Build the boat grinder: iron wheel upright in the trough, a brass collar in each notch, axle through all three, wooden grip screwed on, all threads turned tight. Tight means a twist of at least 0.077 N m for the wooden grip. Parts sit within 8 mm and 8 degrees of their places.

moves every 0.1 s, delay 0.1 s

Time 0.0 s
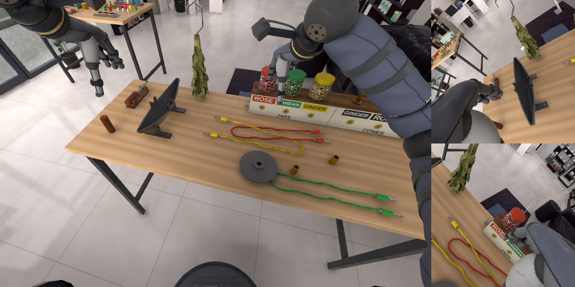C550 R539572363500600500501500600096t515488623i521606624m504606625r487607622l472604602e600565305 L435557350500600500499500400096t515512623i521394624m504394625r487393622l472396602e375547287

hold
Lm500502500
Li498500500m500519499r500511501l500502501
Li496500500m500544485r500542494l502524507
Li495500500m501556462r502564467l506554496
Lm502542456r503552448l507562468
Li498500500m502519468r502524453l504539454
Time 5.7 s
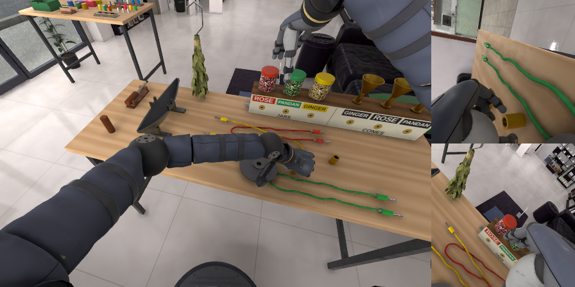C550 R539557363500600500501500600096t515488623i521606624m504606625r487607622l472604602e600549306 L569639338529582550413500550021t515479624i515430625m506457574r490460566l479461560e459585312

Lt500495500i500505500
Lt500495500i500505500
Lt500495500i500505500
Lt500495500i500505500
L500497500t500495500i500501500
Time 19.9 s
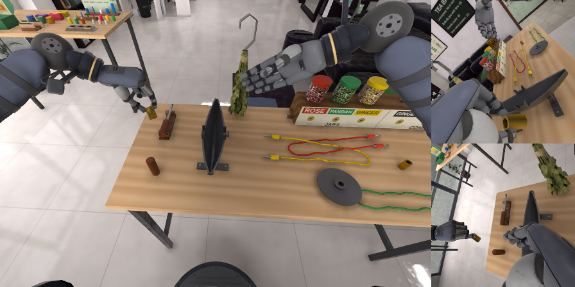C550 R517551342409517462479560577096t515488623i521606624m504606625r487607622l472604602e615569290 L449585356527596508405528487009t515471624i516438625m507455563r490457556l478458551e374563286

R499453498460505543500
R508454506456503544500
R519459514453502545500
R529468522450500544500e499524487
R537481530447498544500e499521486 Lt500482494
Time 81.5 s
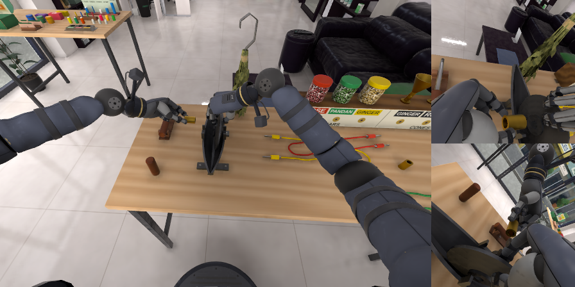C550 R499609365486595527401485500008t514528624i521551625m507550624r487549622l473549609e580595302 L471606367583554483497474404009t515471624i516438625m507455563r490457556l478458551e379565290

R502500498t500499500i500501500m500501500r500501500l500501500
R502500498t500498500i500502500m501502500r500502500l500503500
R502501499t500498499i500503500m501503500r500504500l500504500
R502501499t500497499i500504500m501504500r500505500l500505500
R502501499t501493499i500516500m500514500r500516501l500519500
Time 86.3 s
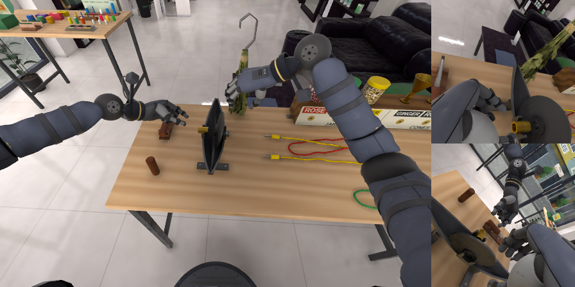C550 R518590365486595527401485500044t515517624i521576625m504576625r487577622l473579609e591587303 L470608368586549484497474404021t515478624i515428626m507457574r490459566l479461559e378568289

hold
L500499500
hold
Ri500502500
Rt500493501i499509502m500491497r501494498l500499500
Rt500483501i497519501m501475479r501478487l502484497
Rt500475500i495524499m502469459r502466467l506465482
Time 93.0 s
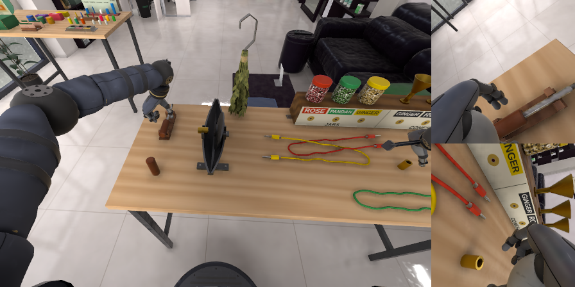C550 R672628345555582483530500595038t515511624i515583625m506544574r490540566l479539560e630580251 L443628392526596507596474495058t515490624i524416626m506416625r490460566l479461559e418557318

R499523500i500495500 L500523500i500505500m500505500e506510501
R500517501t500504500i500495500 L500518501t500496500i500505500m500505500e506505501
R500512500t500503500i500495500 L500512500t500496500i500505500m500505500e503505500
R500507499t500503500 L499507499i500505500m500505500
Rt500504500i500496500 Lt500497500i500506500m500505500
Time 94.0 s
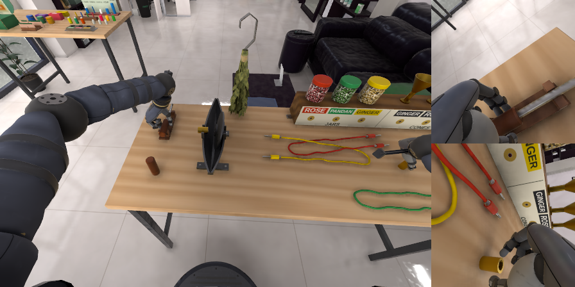C550 R672638345555582483530500595020t515522624i516570625m506544574r490540566l479539560e628585252 L443638392526596507596474495032t515479624i524432626m506431625r490460566l479461559e421562318

Rt500504500i500496500 Lt500496500m500500499
Rt500504500i500496500 Lt500499500i499504499m500501499
Rt500504500i500496500 Lt501486497i498511497m500508497r500499499l500500499
R500499500t500504500i500495500 L500499500t503472490i497518494m499516494r500500497l500500497
R500496500t500503499i500497499 L500496500t504463485i497523492m499520492
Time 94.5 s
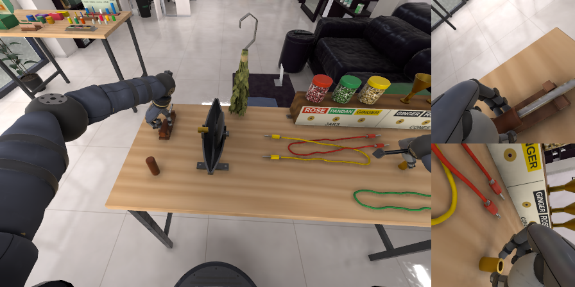C550 R672638345555582483530500595012t515528624i516565625m506544574r490540566l479539560e628585252 L443638392526596507596474495027t515475624i524433626m506433625r490460566l479461559e421562318

R500491499t501510497i501490497m500500498r500500498l500500498 L501491500r500500497
R500484499t501517494i502484494m500500497r500500497 L500483500t504464485r500500497l501499498
R500478499t501518494i502483494l501500497 L500477499500501500500t504463484l501499498
R499472500t501518495i503482494m500500497r500500497 L499470498500503500500r500500497l501499498
R495468501500500501500m500500497r500500497l501501497 L498468496500506499500t505463484l500500498
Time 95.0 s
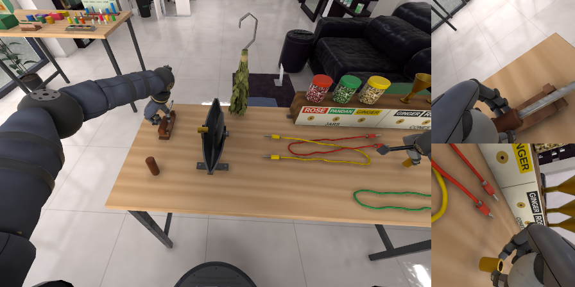C550 R672632345555582483530500595008t515530624i515563625m506544572r490540564l479539558e630582251 L443632392526596507596474495023t515474624i524436626m507435625r490460561l479460555e419558318

R481470502500500506500m500500497r500500497e505485500 L497478494499512499500m498519491r500499497l500500498
R464474504501500512500t501518494m500500497r500500497l500500498 L497490492499517499500
R453483506501500515500m500500497r500500497l500500498 L497497491499519498500r500499498l500499498
R449490507501501516500e499501504 L497498490499519498500e480494492
R447495507500501517500m500500497r500501497l500501498e495509509 L497498490499519498500e482493492
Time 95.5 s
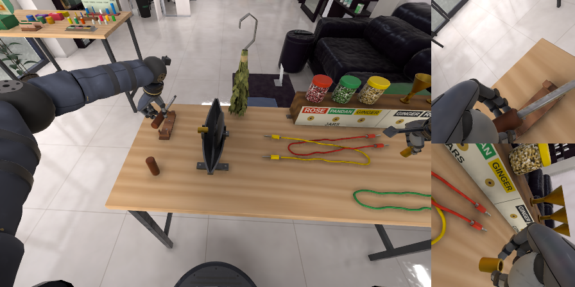C550 R658619347543589484530503595008t515530624i516563625m506544567r490540560l479540554e631577252 L442623389529596500592472472023t515474624i524436626m505435625r490459558l479459552e409553315

R448495507501500517500 L498497491499520498500r499499499l500499499
R447495508501500517500 L498497491499520499500
R448494507501500517500m500501498r499501499l500501499 L498497490499519499500
R447495507501500518500 L498497490499519498500r500498499
R448495507501500517500 L498497491499519498500
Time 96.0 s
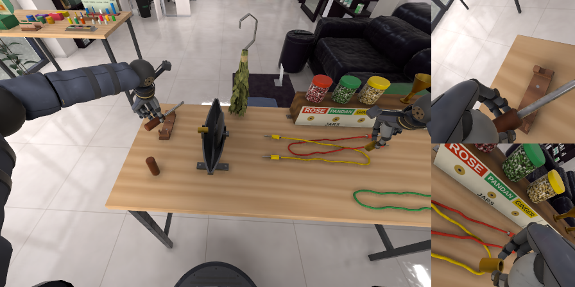C550 R632617351516597485529510595008t515531624i516563625m506544564r490541557l479541552e628582257 L441622384529595488578470445023t515474624i524436626m505435625r490458556l478458551e400551310

R448495507501500517500t502517495r500502499 L498497491499519498500
R448495507501500517500 L498498491499519498500
R448496507500500517500 L498498490499519499500
R448496507501500517500e491510510 L498497490499519499500e490497493
R448496507501500517500e485516513 L499497491499519498500e491497493
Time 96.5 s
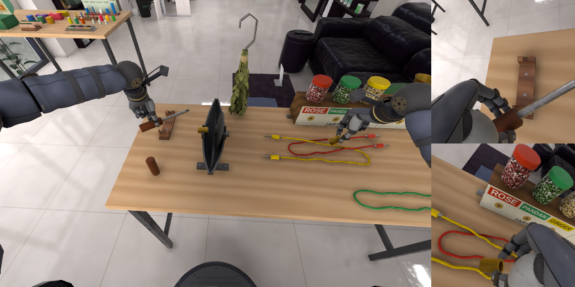C550 R599614355482597486524518595009t515530624i516563625m506545563r490543556l478542551e622590265 L440621378525594476549466420023t515474624i524436626m505435625r490457555l478458551e393551305

R449495506501500517500 L498497491499519498500
R448496507501500517500 L499497490499519498500
R448496507501500517500 L498497490499519498500
R447497507501500517500 L498497490499519499500
R447497507501500517500t503517494 L500498490499518499500
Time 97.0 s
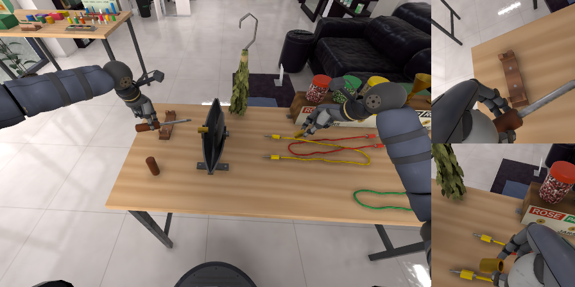C550 R570612359453587488517523596009t515530624i516563625m506545563r490543556l478542551e612599272 L439619372517593466517464408023t515474624i524436626m505435625r490457555l478458551e388551301

R448497507501500517500 L508498492499515499500
R448497507501500517500 L515498494499510499500
R448498507501500517500 L512498497
R448498506501500516500 L505499499500501500500
R447500506501500514500
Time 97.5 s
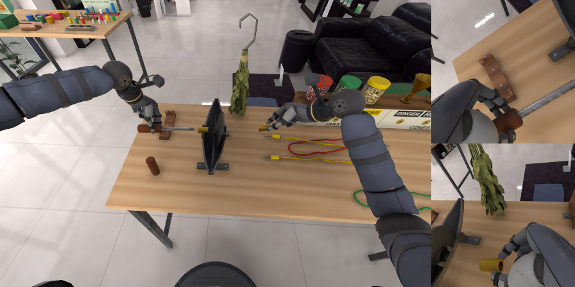C550 R540609363428569489510526596009t516531624i516563625m506545563r490543556l478542551e598609278 L442619369510592462495462408023t515474624i524436626m505435625r490457555l478458551e387552301

R448504505501500512500
R459507503501500507500
R473508502
R488505501
R497502499
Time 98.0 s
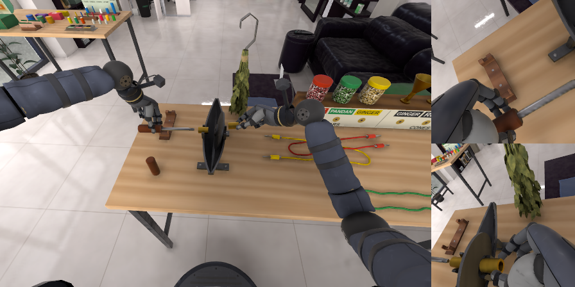C550 R517611365418556489505526597009t516531624i516563625m506545563r490543556l478542551e585616280 L443619369510592462495462408023t515474624i524436626m505435625r490457555l478458551e388552301

hold
hold
hold
hold
R500506500500503505500 L502499501500501501500
R500513500500505510500 L504498502501501503500
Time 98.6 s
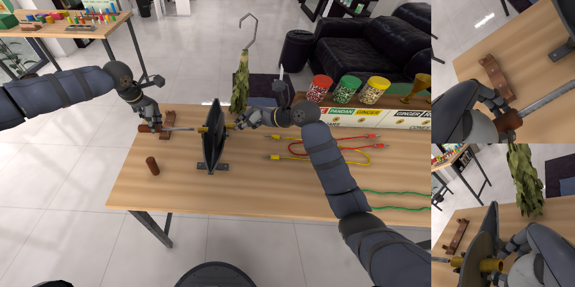C550 R516612365418556490505526597009t516531624i516563625m506545563r490543556l478542551e584616280 L443619369510592462496462408023t515474624i524436626m505435625r490457555l478458551e388552301

R500515500 L505498501
R501512500500501503500 L505499500
R499508500 L504500499t504463484
R497504500
R495502500 L501499500
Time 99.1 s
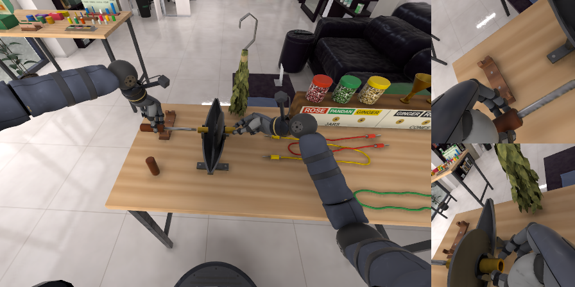C550 R515618365412548493507527596009t516531624i516563625m506545563r490543556l478542551e582620275 L444619369507592463496463407023t515474624i524436626m505435625r490457555l478458551e389552303

R493501499 L501499500
R491500500
R490498500
R492499500
R495500500
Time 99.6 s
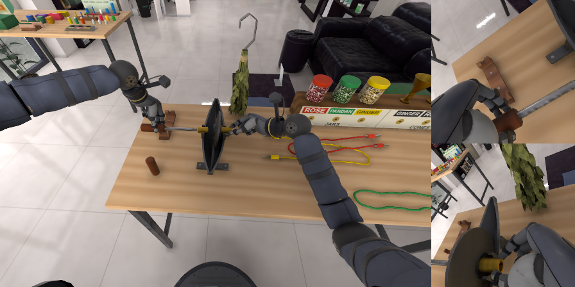C550 R511619365412548493507527596008t515531624i516563625m506545563r490543556l478542551e580621275 L445619369507592463496463407023t514474624i524436626m505435625r490457555l478458551e389552303

hold
hold
hold
hold
Re500500500 Le501496501
L500499499499499500500
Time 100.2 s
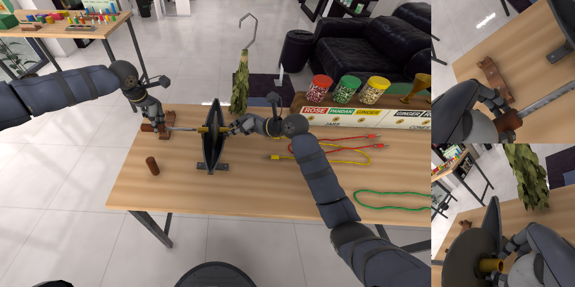C550 R510619366412548493507526596009t515530624i516563625m506545563r490543556l478542551e579621276 L445619369507592463496463407023t514474624i524436626m505435625r490457555l478458551e389552303

L502498499
L504499499
L504499500
hold
L502500500
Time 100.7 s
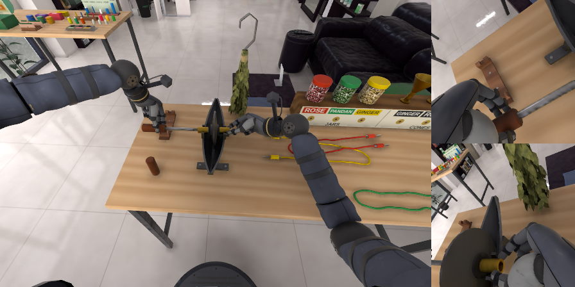C550 R510619366412548493507526596009t515530624i516563625m506545563r490543556l478542551e579621276 L446619369508592462496462408023t514474624i524436626m505435625r490457555l478458551e390551303

R499499499 L502500499
Li497522491m501518492
hold
hold
hold
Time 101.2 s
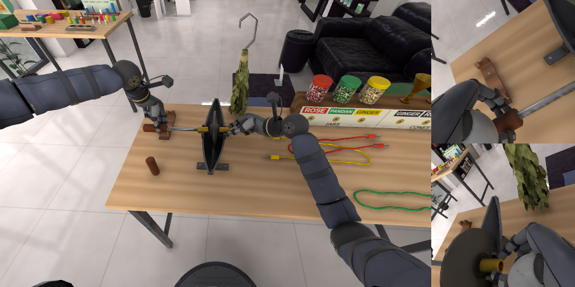C550 R510619365412548493507526596009t515530624i516563625m506545563r490543556l478542551e579621276 L447619369508592462497462408023t515474624i525436626m507435625r490457555l478458551e391551303

hold
hold
hold
hold
hold
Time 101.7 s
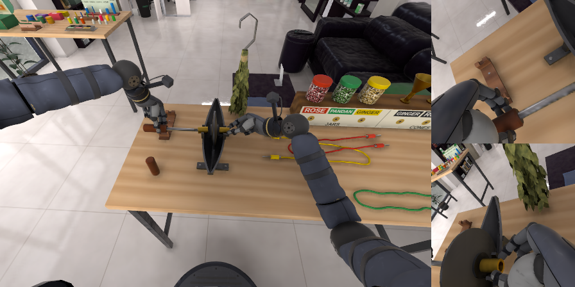C550 R510619365412548493507526596009t515530624i516563625m506545563r490543556l478542551e579621276 L447619369507592462497462408023t515474624i526436626m508435625r490457555l478458551e391551304

L501498499501499501500
L502498499501498502500
L503498499
L505500500
L507500500t505463483i495522491
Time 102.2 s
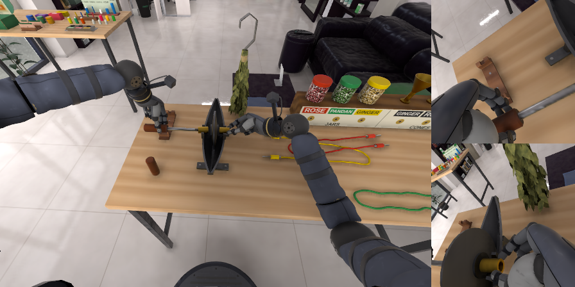C550 R510619365412548493507526596009t515530624i516563625m506545563r490543556l478542551e579621276 L448619369506593463499463407023t515474624i526436626m508435625r490457555l478458551e391550304

L509500499
L509499499
L510499499
L510499499
L510499499
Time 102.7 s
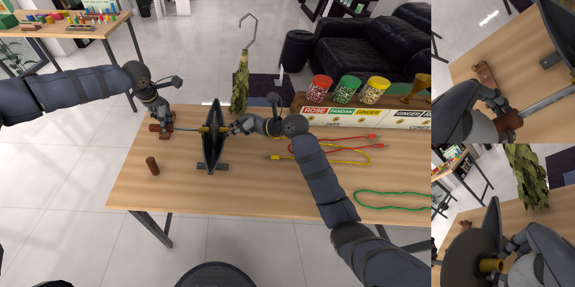C550 R510619365412548493507526596009t515530624i516563625m506545563r490543556l478542551e579621276 L452619369506593463499463407023t515474624i525436626m508435625r490457555l478458551e394550306

L506499499
Lt506463484
hold
hold
R499500500 L501499500500499500500
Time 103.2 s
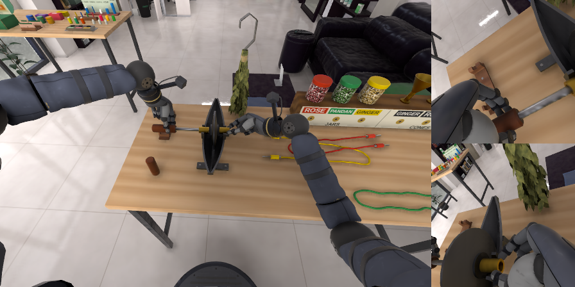C550 R510619365412548493507526596009t515530624i516563625m506545563r490543556l478542551e579621276 L455619369506593463499463407023t515474624i525436626m508435625r490457555l478458551e395550307

R499501500 L502499500500498501500
L504499499
L505500499
L507500500
L508500500
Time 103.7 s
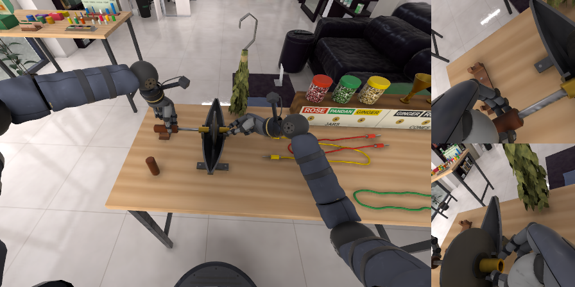C550 R510619366412548493507526596009t516530624i516563625m506545563r490543556l478542551e579621276 L457619369506593463501463407023t515474624i525436626m508435625r490457555l478458551e396550308

L511499500
L513499499t507462483m497518492
L513499499e509495505
L511499499e507497504
L509499500e507499504
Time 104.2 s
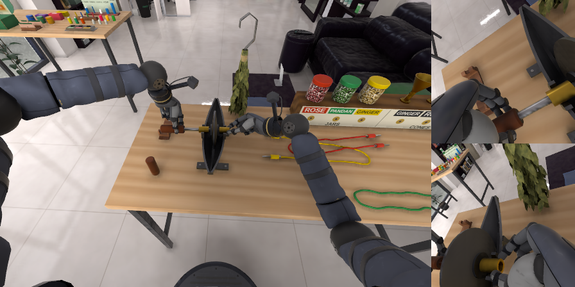C550 R510618366412548493507526596009t516530624i516563625m506545563r490543556l478542551e579621276 L463619368506593463501463407023t515474624i525436626m507435625r490457555l478458551e400549310

L506499500
L506500500
L507499500
L508499499500499500500
L508499500
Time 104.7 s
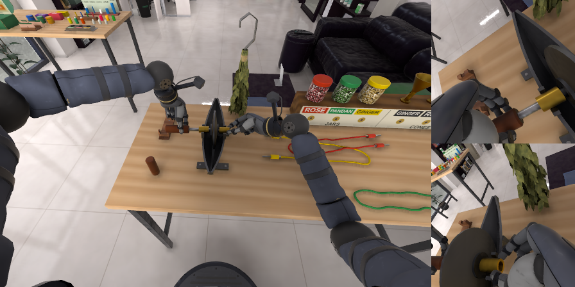C550 R510618366412548493507527596009t516530624i516563625m506545563r490543556l478542551e579621276 L467619368506593463501463407023t515474624i525436626m506435625r490457555l478458551e403549312

L506499500
hold
hold
hold
Rt501508498i501491497 L499500501500501500500
Rt501500500i500499500 L499500501500502500500
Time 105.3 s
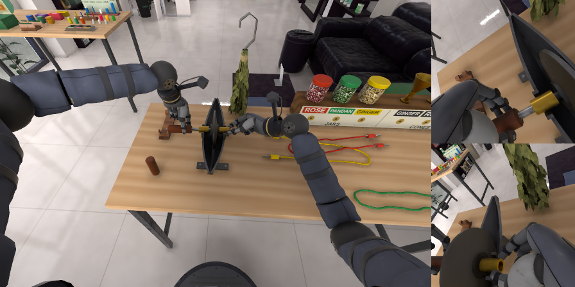C550 R510618366412548493507527596009t516530624i516563625m506545563r490543556l478542551e579621276 L469619368506593463501463407023t515474624i525436626m506435625r490457555l478458551e404549312

R500500500t500498500i500501500
R500500499t500497500i500502500 L500500500
R503501499t500498500i500502500
R506502499
R508502499i500501500m500500501
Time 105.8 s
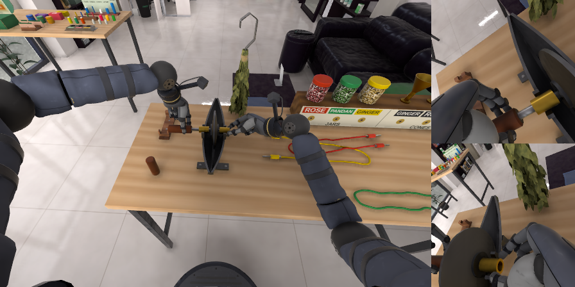C550 R511619365412548493507526596013t516527624i516566625m506545563r490543556l478542551e580621276 L470619368506593463500463407023t515474624i525436626m506435625r490457555l478458551e405550312

R508501499t500499500i500501500m500499505r500500503l500500503
Rt499499500m500500506r500497506l501498505
Ri499501500m500499504r500498504l500499503
R500499500m500498505r500498506l501497504
Rm500498504r500499505
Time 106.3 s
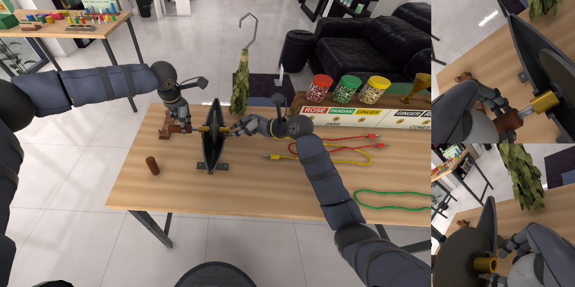C550 R513619365412548493507526596015t516526624i516567626m506545568r490541561l478540555e581621275 L469619368506593463500463407023t515474624i525436626m506435625r490457555l478458551e405550312

Rm500499504l501499504
Rl500500502
Rt499504500i500494500m500501502
Rm500501502
hold
Rt500499500
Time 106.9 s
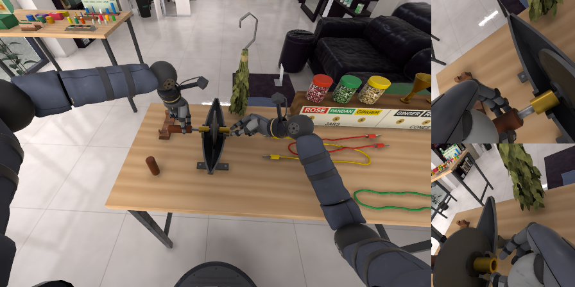C550 R514619365412548493507526596011t515528624i515565626m506543573r490540566l479539559e581621275 L469619368506593463500463407023t515474624i525436626m506435625r490457555l478458551e405550312

Rt501504499i501494498m500500499
Rt500501501i500499500m499500500
Rt501504500i501495499
Rt501509497i501491497m500500497r500501498l501501498
R499500500t500501500i499502500m501500500r500500501l500500501
